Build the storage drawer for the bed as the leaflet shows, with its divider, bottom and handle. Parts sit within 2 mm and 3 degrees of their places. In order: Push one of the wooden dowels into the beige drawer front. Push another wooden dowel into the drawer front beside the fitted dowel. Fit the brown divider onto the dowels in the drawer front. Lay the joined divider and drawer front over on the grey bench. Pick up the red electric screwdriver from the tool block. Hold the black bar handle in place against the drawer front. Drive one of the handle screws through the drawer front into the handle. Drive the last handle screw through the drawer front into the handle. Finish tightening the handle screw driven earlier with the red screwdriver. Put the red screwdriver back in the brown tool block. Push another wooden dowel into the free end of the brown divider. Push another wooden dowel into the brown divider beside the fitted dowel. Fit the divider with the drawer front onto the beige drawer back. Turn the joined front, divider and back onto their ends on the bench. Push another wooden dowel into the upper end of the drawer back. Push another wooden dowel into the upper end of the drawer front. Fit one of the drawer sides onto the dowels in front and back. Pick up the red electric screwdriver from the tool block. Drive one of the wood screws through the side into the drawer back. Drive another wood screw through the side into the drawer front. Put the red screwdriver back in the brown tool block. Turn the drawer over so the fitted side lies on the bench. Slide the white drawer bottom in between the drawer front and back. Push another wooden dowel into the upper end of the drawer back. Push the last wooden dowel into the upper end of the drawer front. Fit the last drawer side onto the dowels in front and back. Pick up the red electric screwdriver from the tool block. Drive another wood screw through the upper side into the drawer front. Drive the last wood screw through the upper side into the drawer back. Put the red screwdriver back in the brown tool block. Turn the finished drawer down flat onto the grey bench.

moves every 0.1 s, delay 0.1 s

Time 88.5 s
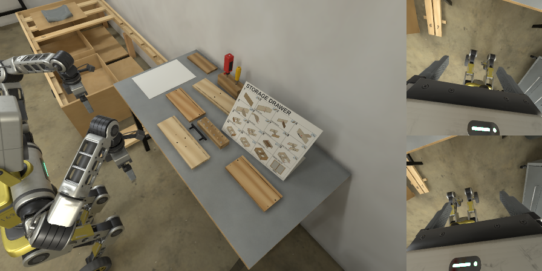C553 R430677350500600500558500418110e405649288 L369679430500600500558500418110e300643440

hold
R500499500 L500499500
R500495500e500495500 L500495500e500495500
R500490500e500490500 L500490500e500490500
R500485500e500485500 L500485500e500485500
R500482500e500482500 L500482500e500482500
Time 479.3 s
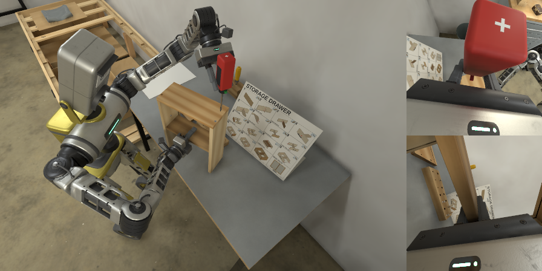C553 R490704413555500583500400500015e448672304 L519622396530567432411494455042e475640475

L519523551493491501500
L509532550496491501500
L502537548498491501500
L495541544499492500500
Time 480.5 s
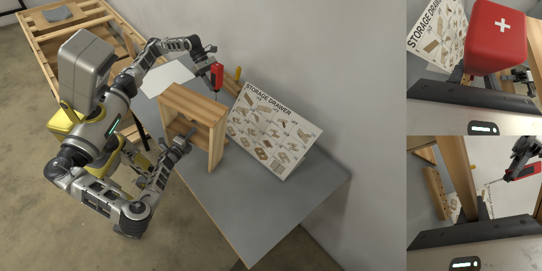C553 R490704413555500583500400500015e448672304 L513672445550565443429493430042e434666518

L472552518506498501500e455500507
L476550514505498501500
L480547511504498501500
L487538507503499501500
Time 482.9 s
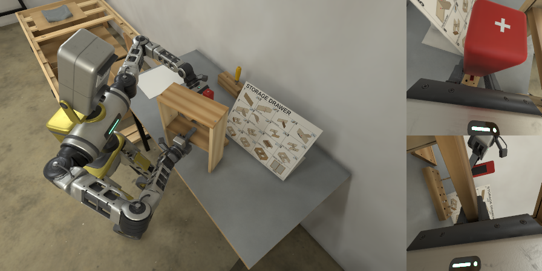C553 R490704413555500583500400500015e448673304 L506712453552571453433500426042e419665520

L500505500
L499505500500500501500
L499506500
hold
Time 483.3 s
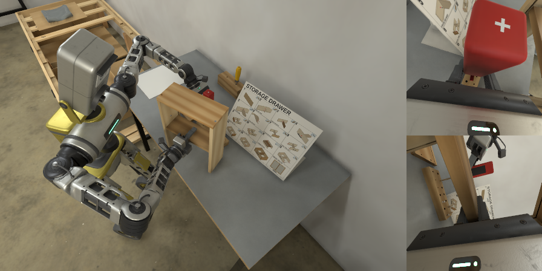C553 R490704413555500583500400500015e448673304 L506712453553571453433500426042e419665520

hold
hold
hold
L500502500
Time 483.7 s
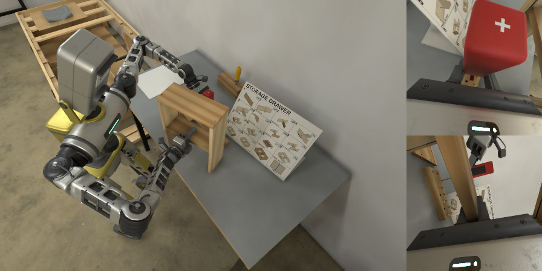C553 R490704413555500583500400500015e448673304 L506712453553571453433500426042e419665520

L500498500
L499489500
L499479500
L499472500500500499500
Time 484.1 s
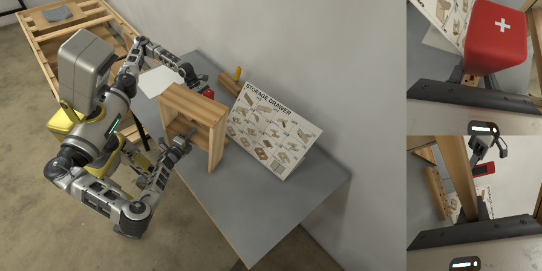C553 R490704413555500583500400500015e448672304 L506710453552572453433500426042e419665520

L498467499
L494459498500499499500e499505500
L490451497501498500500
L487444496501497500500
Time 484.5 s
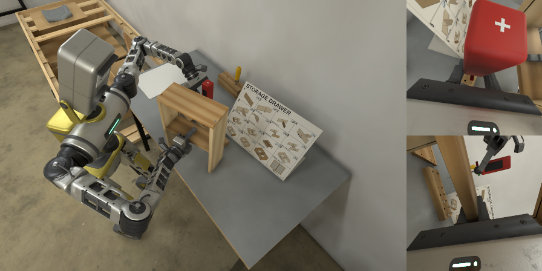C553 R490704413555500583500400500015e448673304 L504692452553572454434501425042e419666521

L484441495501497500500
L482440495501497499500
L481440494501498499500
L480440493
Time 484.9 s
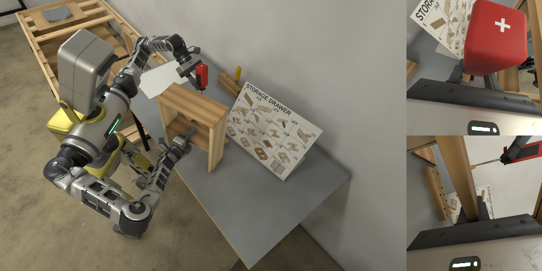C553 R490704413555500583500400500015e448673304 L496667450555572458437503422042e426666519

L479441493501501500500
L478441492501502499500
L476442491501504499500e548478477
L473443490500507500500e540470475
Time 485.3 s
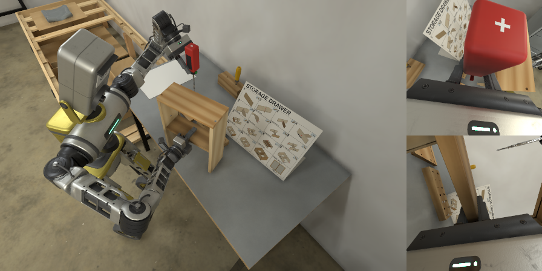C553 R490704413555500583500400500015e448673304 L487642447554572458435504424042e446660512

L469445488500510500500e527462476
L464449486500514501500e512460481
L460453485499518501500e499461487
L455461484498524501500e495470491
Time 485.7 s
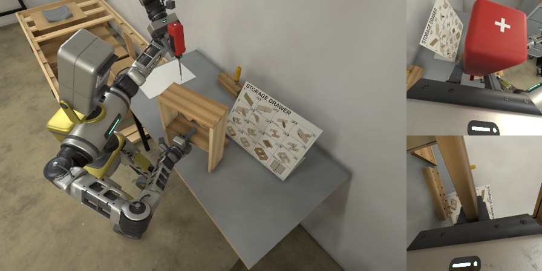C553 R490704413555500583500400500015e448673304 L472621442544573448421503438042e452644504

L452472483498529501500e499480491
L455489483498529502500
L463503484497526502500
L477512486498518501500
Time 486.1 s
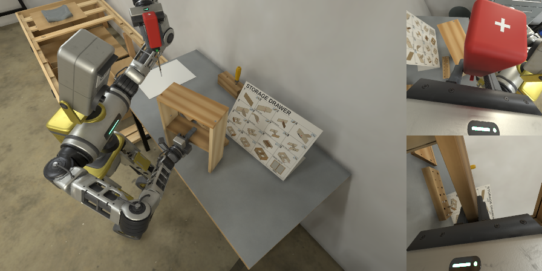C553 R490704413555500583500400500015e448673304 L453615434518572433403500474042e453640502

L490516489499510500500
L499514492499504500500
L502509496
L501504498
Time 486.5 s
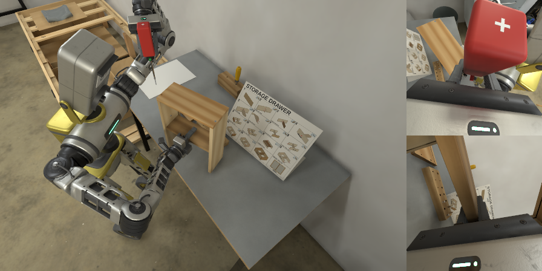C553 R490704413555500583500400500015e448673304 L451620431512571431401500483042e453644504

L500500499
hold
hold
hold
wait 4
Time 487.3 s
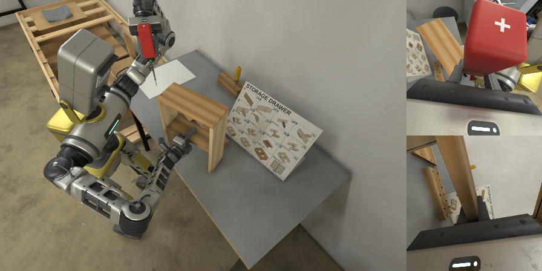C553 R490704413555500583500400500015e448673304 L451621431512571431401500483042e453644504

hold
L501499498
L503499495
L507500490500501501500
L509500486
